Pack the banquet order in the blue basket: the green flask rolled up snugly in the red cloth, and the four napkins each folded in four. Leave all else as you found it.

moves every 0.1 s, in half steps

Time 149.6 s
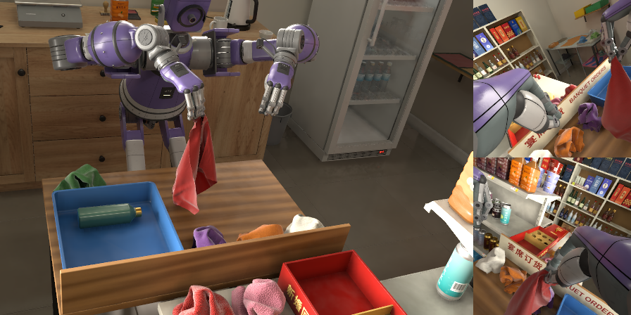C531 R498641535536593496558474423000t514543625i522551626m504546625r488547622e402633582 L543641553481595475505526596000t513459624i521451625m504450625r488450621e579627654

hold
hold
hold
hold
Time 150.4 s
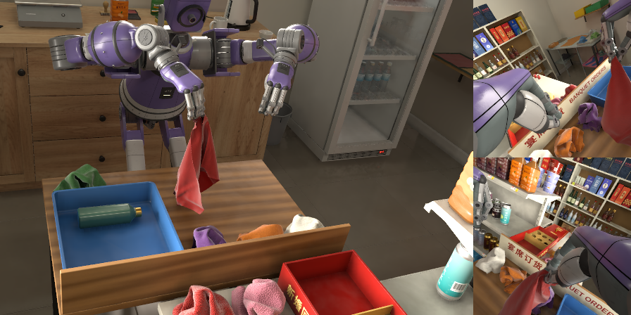C531 R498641535536593496558474423000t514543625i522551626m504546625r488547622e402633582 L543641553481595475505526596000t513459624i522451625m504450625r488450621e579627654

hold
hold
hold
hold
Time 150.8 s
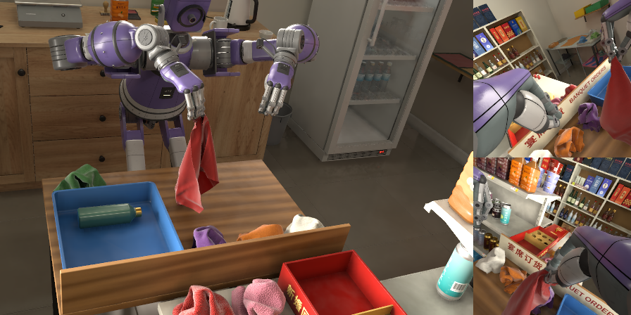C531 R498641535536593496558474423000t514543625i522551626m504546625r488547622e402633582 L543641553481595475505526596000t513459624i522451625m504450625r488450621e579627654

hold
hold
hold
hold
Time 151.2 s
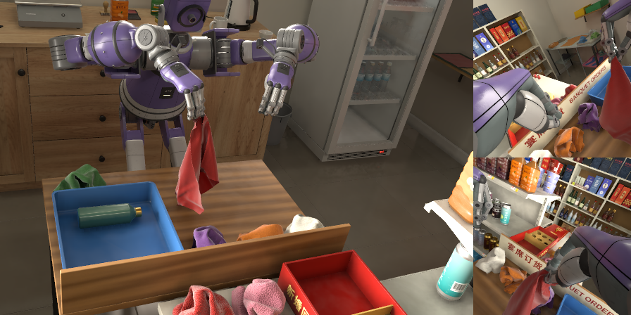C531 R498641535536593496558474423000t514543625i522551626m504546625r488547622e402633582 L543641553481595475505526596000t513459624i522451625m504450625r488450621e579627654

hold
hold
hold
hold
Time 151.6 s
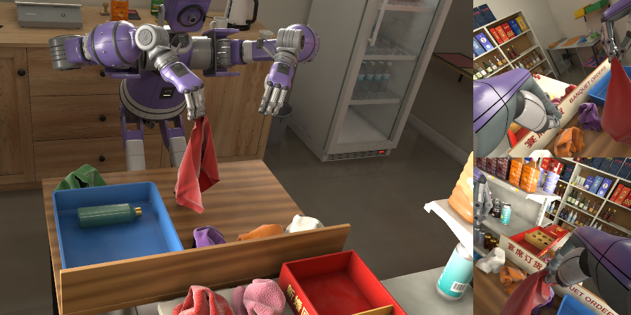C531 R498641535536593496558474423000t514543625i522551626m504546625r488547622e402633582 L543641553481595475505526596000t513459624i522451625m504450625r488450621e579627654

hold
hold
hold
hold
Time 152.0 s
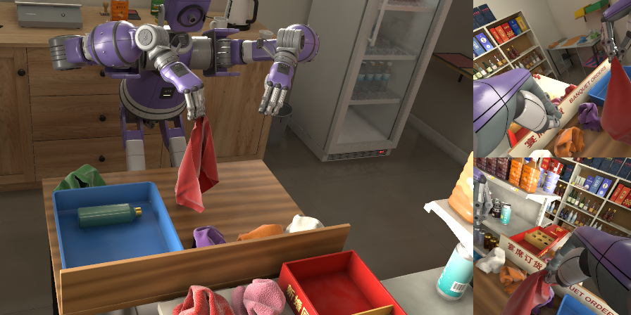C531 R498641535536593496558474423000t514543625i522551626m504546625r488547622e402633582 L543641553481595475505526596000t513459624i522451625m504450625r488450621e579627654

hold
hold
hold
hold
hold
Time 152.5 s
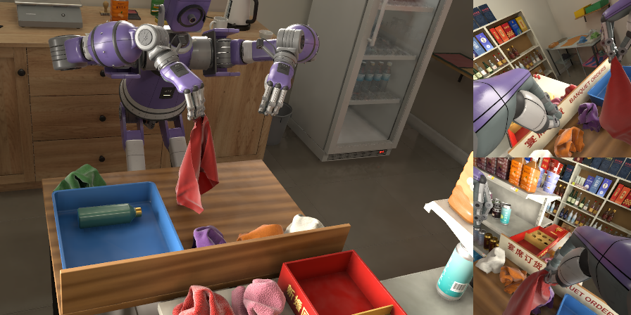C531 R498641535536593496558474423000t514543625i522551626m504546625r488547622e402633582 L543641553481595475505526596000t513459624i522451625m504450625r488450621e579627654

Lt500498499
Li500497501
Lt500497499
Li500498500
